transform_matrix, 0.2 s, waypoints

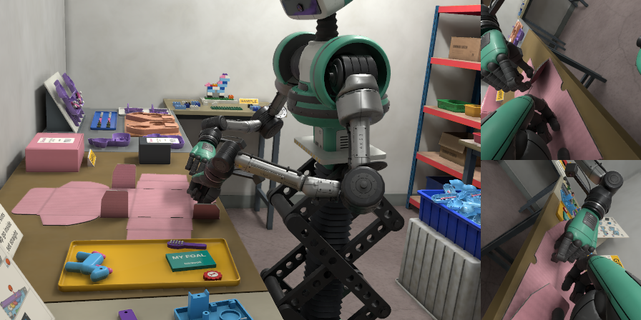R 389 -7 32, 35 20 -91, 5 97 24, 14, tips 17 27 106, 17 67 107, 6 44 75, -10 40 66, -21 39 59. L 392 126 0, 33 -3 -94, 6 100 -1, 13, tips 17 -26 106, 17 -67 107, 6 -43 74, -10 -40 66, -21 -39 59. Base. Camera 546 1434 495, -18 -95 -25, -98 17 6
right matrix: -0.934 0.055 0.354 0.389 0.134 0.970 0.202 -0.007 -0.332 0.236 -0.913 0.032; gripper: 0.014; thumb: 0.017 0.027 0.106; index: 0.017 0.067 0.107; middle: 0.006 0.044 0.075; ring: -0.010 0.040 0.066; little: -0.021 0.039 0.059
left matrix: -0.940 0.061 0.335 0.392 0.053 0.998 -0.031 0.126 -0.336 -0.011 -0.942 0.000; gripper: 0.013; thumb: 0.017 -0.026 0.106; index: 0.017 -0.067 0.107; middle: 0.006 -0.043 0.074; ring: -0.010 -0.040 0.066; little: -0.021 -0.039 0.059
base: 0.000 0.000 0.000

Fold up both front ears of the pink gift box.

right matrix: -0.933 0.055 0.356 0.389 0.135 0.970 0.203 -0.005 -0.334 0.238 -0.912 0.009; thumb: 0.018 0.027 0.106; middle: 0.006 0.044 0.074; little: -0.022 0.039 0.059
left matrix: -0.941 0.062 0.332 0.392 0.055 0.998 -0.028 0.127 -0.333 -0.008 -0.943 -0.003; gripper: 0.015; thumb: 0.017 -0.026 0.107; index: 0.017 -0.068 0.109
